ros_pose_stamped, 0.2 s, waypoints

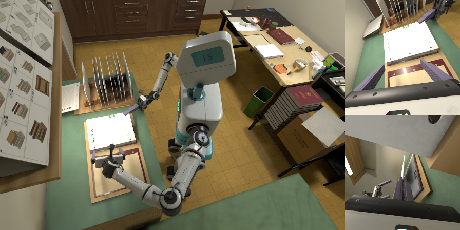R 483 -76 69, 69 72 -5, 5 -11 -99, 2. L 521 235 122, 32 -63 -71, -94 -30 -16, 128. Base. Camera 252 689 1151, -7 -59 -80, -99 -4 12
right_pose: {position: {x: 0.4830, y: -0.0762, z: 0.0686}, orientation: {x: -0.684, y: 0.235, z: -0.293, w: 0.626}}
right_gripper: {position: 0.0021}
left_pose: {position: {x: 0.5215, y: 0.2352, z: 0.1220}, orientation: {x: 0.730, y: -0.568, z: 0.345, w: 0.161}}
left_gripper: {position: 0.1280}
base: {forward: 0.0000, left: 0.0000, turn_left: 0.000}

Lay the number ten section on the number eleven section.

right_pose: {position: {x: 0.4827, y: -0.0765, z: 0.0669}, orientation: {x: -0.682, y: 0.234, z: -0.292, w: 0.628}}
right_gripper: {position: 0.0011}
left_pose: {position: {x: 0.5214, y: 0.2352, z: 0.1221}, orientation: {x: 0.731, y: -0.567, z: 0.344, w: 0.162}}
